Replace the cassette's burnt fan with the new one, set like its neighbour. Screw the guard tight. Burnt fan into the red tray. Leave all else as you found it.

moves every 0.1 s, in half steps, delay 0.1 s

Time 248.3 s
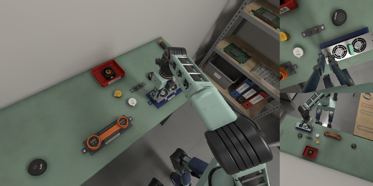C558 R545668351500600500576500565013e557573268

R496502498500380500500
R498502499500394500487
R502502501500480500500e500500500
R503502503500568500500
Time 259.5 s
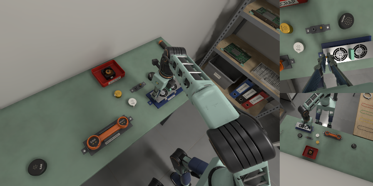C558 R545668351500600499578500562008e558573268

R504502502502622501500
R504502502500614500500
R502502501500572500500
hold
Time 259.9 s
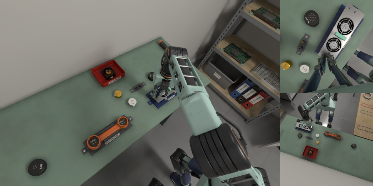C558 R546668351500600499599500484008e551579266

hold
hold
R497502501501452498510
R496500500501402498506
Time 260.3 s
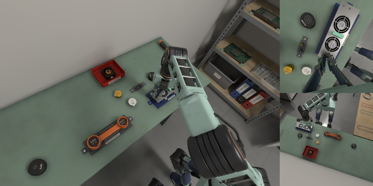C558 R546668351500600500599500484008e550580266

R496500500500382500500e533470511
R496502498500382500500
R497502497500382500500
R496502498500384500500
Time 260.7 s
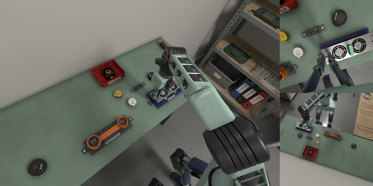C558 R545668351501600500576500565014e556574268

R496502498500382500500
R497502497500396500486
R503502499500480500500
R503504503500568500500
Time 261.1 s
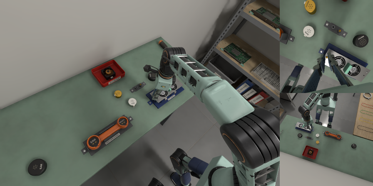C558 R544668350501600500510500599010e564568270

R501502503500612500500
R503502503500622500500e457532484
R504502502502624501500
R504502502502622501500
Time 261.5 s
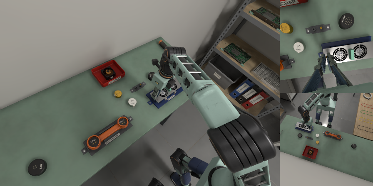C558 R545668351500600499578500562008e558572268

R504502502500622500500
R504502500500606500510
R500502500500524500506
R498500499500432500500
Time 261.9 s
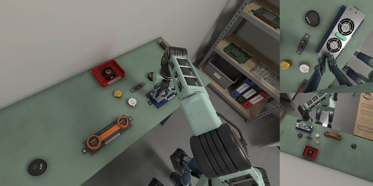C558 R546668351500600500600500492009e551579266

R497502501501392498500
R496502500501382498500e530474512
R496502500500382500500
R496502498500382500500
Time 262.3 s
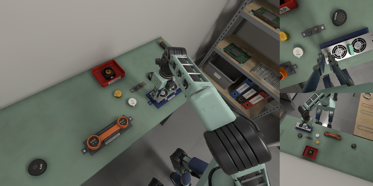C558 R545668351501600500576500565014e557574268

R496502498500380500500
R497502497500398500486
R502502501500482500500
R503504503500568500500
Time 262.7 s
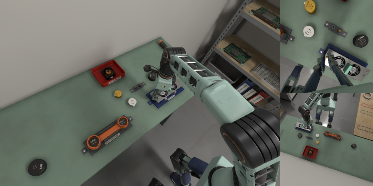C558 R544668350501600500511500599009e564568270

R501502503500612500500
R503502503500620500500e457532483
R504502502500620500500
R504502502500622500500
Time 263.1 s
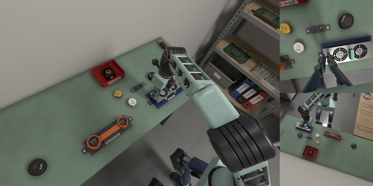C558 R545668351500600499578500563008e558573268

R504502500500624500500
R504502500500612500500
R503502499500570500500
R500502500501528498500
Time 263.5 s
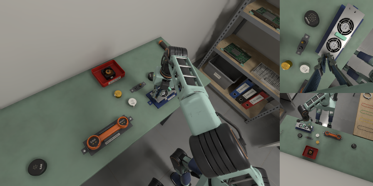C558 R546668351500600500599500485008e551579266

hold
R500502500500502500500
hold
R500502500500494500510
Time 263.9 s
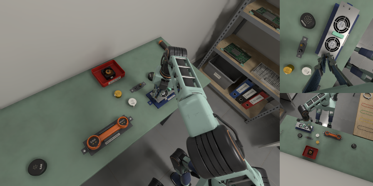C558 R546668351500600500598500480008e550580265

R498502499500452500507
R496502500500406500500
R496502500500386500500
R496502500500382500500e531472510
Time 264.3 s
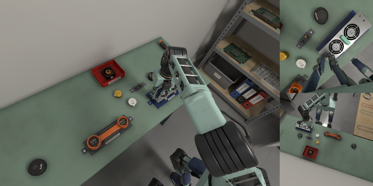C558 R545668351500600500597500526015e553577266

R496502498500380500500
R495502497500380500500
R495502496500382500500
R497502497500398500485
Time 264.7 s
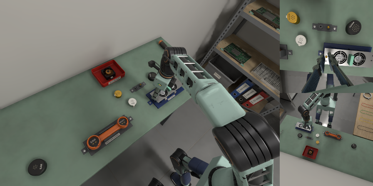C558 R544668350500600500540500592015e560571269

R502504501500480500500
R503504503500568500500
R501502503500612500500
R503502503500622500500
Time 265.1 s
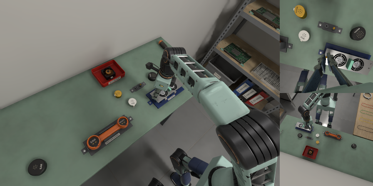C558 R544668351500600500544500590008e562569270

R503502503500622500500e457534484
R504502502500618500500
R502502501500588500500
R502502501501554498500
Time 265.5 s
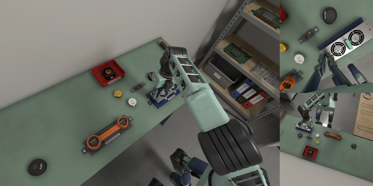C558 R545668351500600499596500527008e554576267

R500502500501530498500
R500502500500520500500
hold
hold
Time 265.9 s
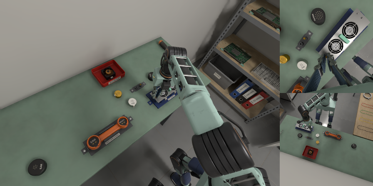C558 R545668351500600500600500507008e552578266

R498502499500460500510
R497502501501418498507
R496502498500400500500
R495502497500398500500
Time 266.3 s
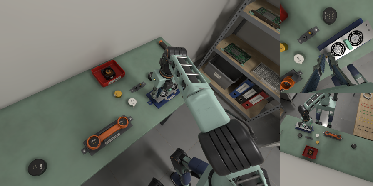C558 R545668351501600500590499544015e554576267

R497502497500398500500
R496502498500400500500
R498502499500398500500
R499502497500404500485e524484509
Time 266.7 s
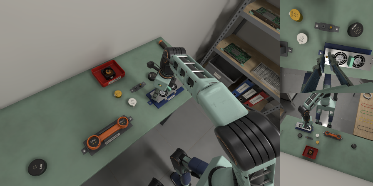C558 R544668350501600500535500594015e561570269

R501504498500442500500
R500508500
R500514500500498500500
R500520500
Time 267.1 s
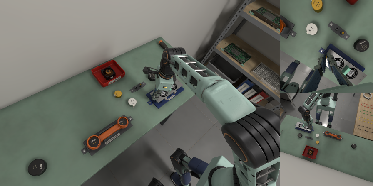C558 R544668350501600500499500600008e565568270

R500530500
R500536500498510499500
R501538503498550499500
R501538503497596501500
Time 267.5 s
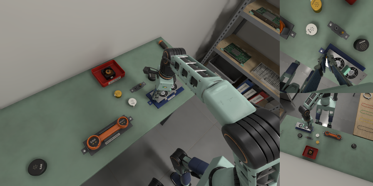C558 R544668350500600500505500600008e564568271

R501538503500620500500
R501538503500624500500
R501538503500622500500
R500538504500624500500
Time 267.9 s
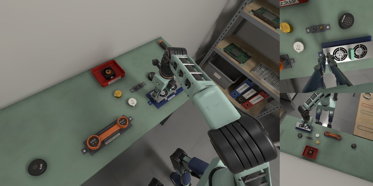C558 R545668351500600500578500563008e558573269

R503538503500624500500e449548487
R504538502500616500500
R503538499498576499500
hold
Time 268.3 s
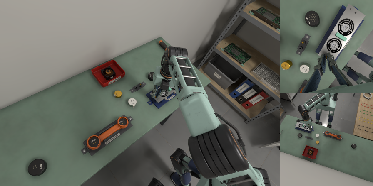C558 R546668351500600500599500485008e550580266

hold
R499538497499504497500
hold
hold
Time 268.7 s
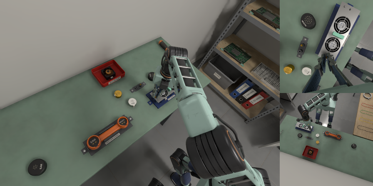C558 R546668352500600500598500480008e549581266

R499522497498502499510
R499508497498502499507
R499502497
R499498497
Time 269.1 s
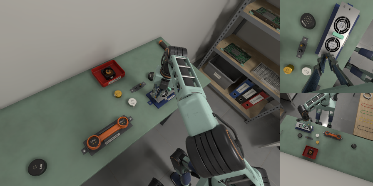C558 R546668351500600500598500480014e549581266

R499496497
hold
hold
hold
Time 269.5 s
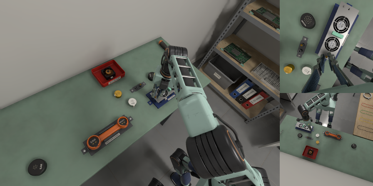C558 R546668351500600500598500480015e549580265

R500492500
R497480503501498503500
R484472517501480503500
R470472532500458500500
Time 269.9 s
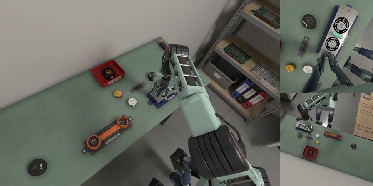C558 R545665352499600500598501482015e550579265

R459484547500442500500
R452498551500436500500
R452508551500434500500
R453514549502434501500
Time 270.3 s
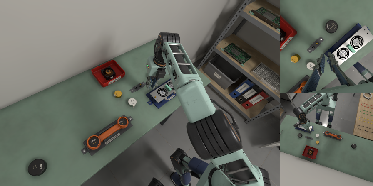C558 R536662362500600499597500525015e551581275

R457526546502440501500
R465536539501450503500
R478536523501470503500
R492526507
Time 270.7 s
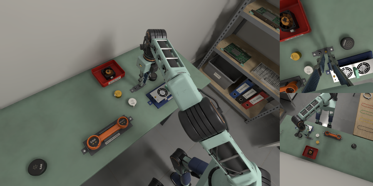C558 R528668371500600499578501562015e551588286

R498514499
R500506500
hold
hold
hold
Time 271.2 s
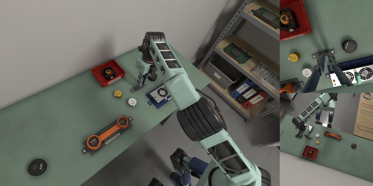C558 R527671371499600499577501563015e550589287

R500502500
R500504500
R500506500
R500508500
R500508500500502500500
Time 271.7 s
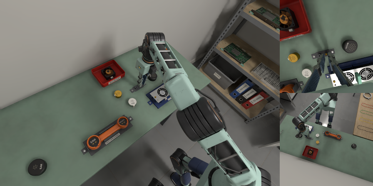C558 R527672371499600499577501563015e550589287

R500508500
R499508502
R499510502
R500510500
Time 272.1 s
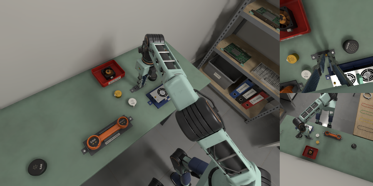C558 R527673371499600499578501563015e550590287

R502508501
R500500500
hold
hold
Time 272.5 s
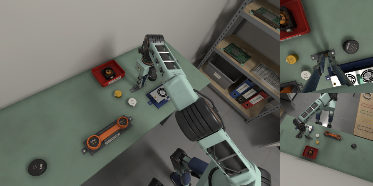C558 R527674371499600500578501563015e550590287

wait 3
R500500500500500500485
hold
hold
R500502500
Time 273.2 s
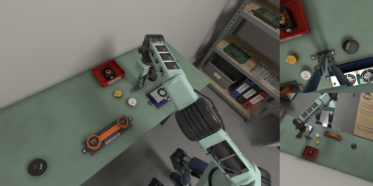C558 R527674371499600500578501563009e550590288

hold
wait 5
R500498500
R500492500
R500476500
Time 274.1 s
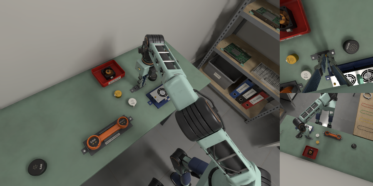C558 R527674371499600499578501563008e550590288

R502462501
R511448501
R523442502
R552452506
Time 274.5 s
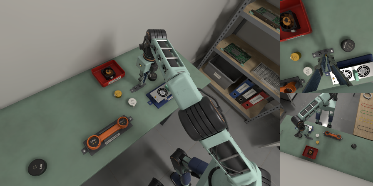C558 R528666371499600500578501563008e552587287

R580470513
R597488514
R605496516
R608500515
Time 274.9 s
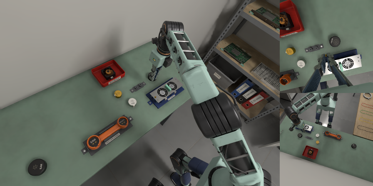C558 R543659373499600500578501563008e558581287

R608500515501498498500
R603500515
R602504514
R586512513
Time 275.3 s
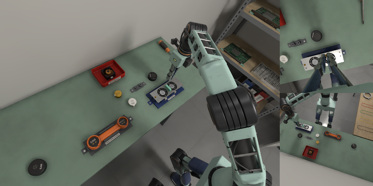C558 R567659376499600500577501563008e565576290

R568520510
R535522505
R513518501
R500512500
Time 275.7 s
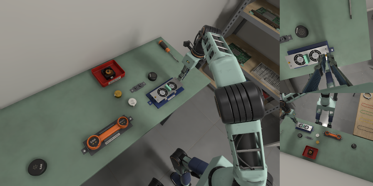C558 R581662378499600500577501563008e569575293

hold
hold
hold
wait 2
R500504500498500499500
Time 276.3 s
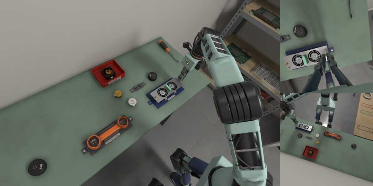C558 R581664378499600500577501563008e568576293

R500506500
R499508502
R500506500
R500508500
